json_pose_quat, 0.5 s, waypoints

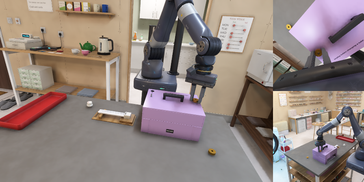R 448 237 1011, 0 0 -100, -42 -91 1, 25. Base. Camera 1094 84 1290, -91 -16 -39, -20 98 6
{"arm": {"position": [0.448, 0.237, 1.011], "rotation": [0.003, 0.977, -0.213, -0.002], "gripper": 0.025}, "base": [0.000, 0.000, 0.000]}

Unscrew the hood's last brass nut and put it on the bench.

{"arm": {"position": [0.448, 0.238, 1.011], "rotation": [0.001, 0.930, 0.367, -0.005], "gripper": 0.019}}
